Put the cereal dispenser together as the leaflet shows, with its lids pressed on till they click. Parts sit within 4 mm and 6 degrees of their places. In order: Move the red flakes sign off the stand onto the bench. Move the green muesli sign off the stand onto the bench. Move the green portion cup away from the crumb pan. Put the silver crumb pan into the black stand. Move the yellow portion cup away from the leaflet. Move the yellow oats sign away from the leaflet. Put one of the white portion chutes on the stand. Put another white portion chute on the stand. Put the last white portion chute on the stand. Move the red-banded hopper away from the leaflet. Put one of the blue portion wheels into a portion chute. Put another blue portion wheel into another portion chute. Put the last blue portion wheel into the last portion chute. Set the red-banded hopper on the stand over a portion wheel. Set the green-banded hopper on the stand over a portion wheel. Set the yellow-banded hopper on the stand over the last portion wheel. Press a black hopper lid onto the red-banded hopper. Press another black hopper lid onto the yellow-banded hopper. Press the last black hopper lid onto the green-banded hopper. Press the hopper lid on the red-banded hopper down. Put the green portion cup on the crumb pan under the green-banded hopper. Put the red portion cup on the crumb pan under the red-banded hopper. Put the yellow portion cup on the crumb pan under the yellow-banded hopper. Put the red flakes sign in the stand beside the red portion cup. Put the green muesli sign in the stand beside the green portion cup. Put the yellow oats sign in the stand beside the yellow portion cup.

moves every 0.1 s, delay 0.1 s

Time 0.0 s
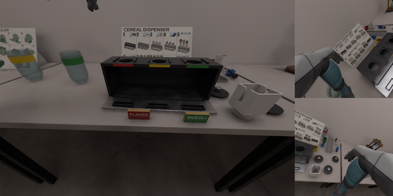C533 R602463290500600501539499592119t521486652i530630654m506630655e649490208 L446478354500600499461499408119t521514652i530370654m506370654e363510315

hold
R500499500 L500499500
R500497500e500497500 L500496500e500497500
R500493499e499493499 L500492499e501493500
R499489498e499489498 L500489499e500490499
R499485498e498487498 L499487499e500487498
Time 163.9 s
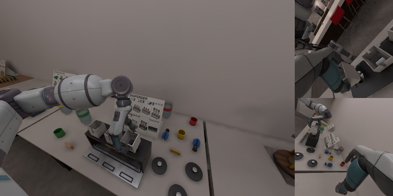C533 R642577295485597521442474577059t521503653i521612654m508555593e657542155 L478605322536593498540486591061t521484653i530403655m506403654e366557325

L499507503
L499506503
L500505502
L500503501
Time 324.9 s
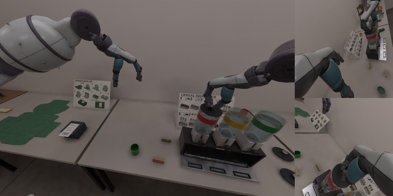C533 R574566341501600502467498594009t522543652i530567653m505577655e656512226 L476550367499600500418499443110t521507653i530377655m506377655e355535315

R500497499
hold
Ri500496499
Rt500511497
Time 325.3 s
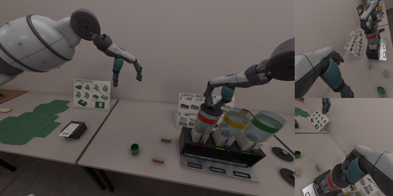C533 R574566341501600502467498594009t522543652i530568653m505577655e656512226 L476549367499600500418499443110t521507653i530377655m506377655e355535315

hold
R501501501
R502502502
R501502502
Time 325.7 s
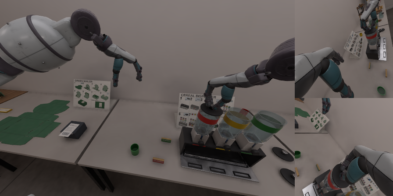C533 R574566341501600502467498594009t522543653i530568653m505577655e656512226 L476550367499600500418499443110t521507653i530377655m506377655e355535315

R500502501
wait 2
Rt500506498i500499499m501496498
Rt500501500i500499500m500499500
Rt500499500i500501500m500501500
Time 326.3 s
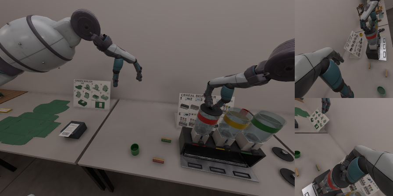C533 R574566342501600502467498594012t522541653i530568653m505578656e656512227 L476550367499600500418499443110t521507653i530377655m506377655e355535315

Ri500501500
Rt500499500i500502500m500501500
Rt500499500i500502500m500501500
Rt500495500i500507501m500505500
Rt499490500i500515501m501508499
Rt499487500i500516501m501509499
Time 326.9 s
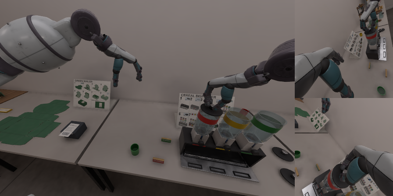C533 R574567342501600502467498594023t522536653i530576654m505583655e656512227 L476550367499600500418499443110t521507653i530377655m506377655e355535315

Ri500513500
Ri500506500
Rt500499501
hold
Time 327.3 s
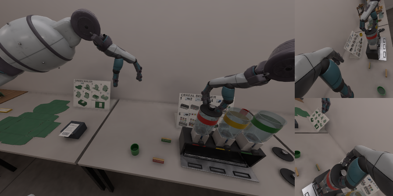C533 R574567342501600502467498594041t521527653i530588654m506589655e656512227 L476550367499600500418499443110t521507653i530377655m506377655e355535315

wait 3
R500499500
R500498500e499497500
Re499495499
R500498501
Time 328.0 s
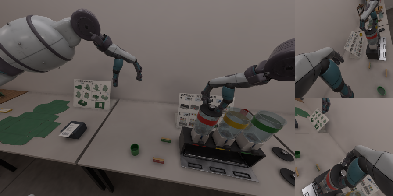C533 R574566342501600502467498594041t521527654i530588654m506589655e656512227 L476550367499600500418499443110t521507653i530377655m506377655e355535315

hold
hold
hold
hold
R500488500
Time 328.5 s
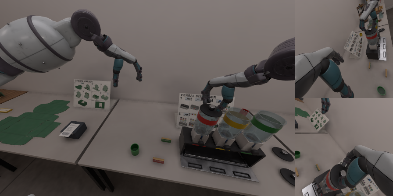C533 R574566342501600502467498594041t521527654i530588654m506589655e656511227 L476550367499600500418499443110t521507653i530377655m506377655e355535315

R501476498
R507469491
R517473481500502500500
R528486470500504500500e509505461
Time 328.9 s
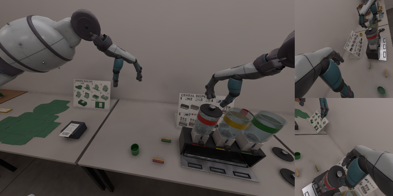C533 R578555338501600502468498595041t521527654i530588654m506589655e657509221 L476550367499600500418499443110t521507653i530377655m506377655e355535315

R536503463499506500500e512513451
R538515460499507500500e512522448
R538517462499508500500e509522448
R539520464499509500500e506524449
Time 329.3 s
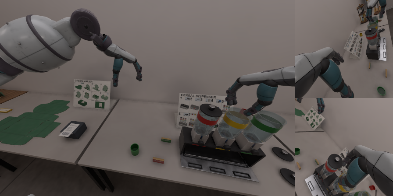C533 R593559322501600502478498597041t521527654i530588654m506589655e661516200 L476549367499600500418499443110t521507653i530377655m506377655e355535315

R540517466499509500500
R542515467499510500500
R545514468499511500500
R548511472499511500500
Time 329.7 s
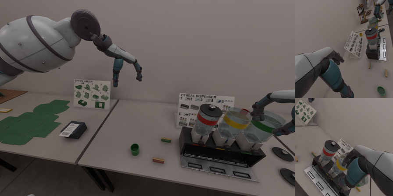C533 R609565310500600502490498599041t521527654i530588654m506589655e662525183 L476550367499600500418499443110t521507653i530377655m506377655e355535315

R550508475499512500500
R552505479499512499500
R552505483499512499500
R553510487499512499500
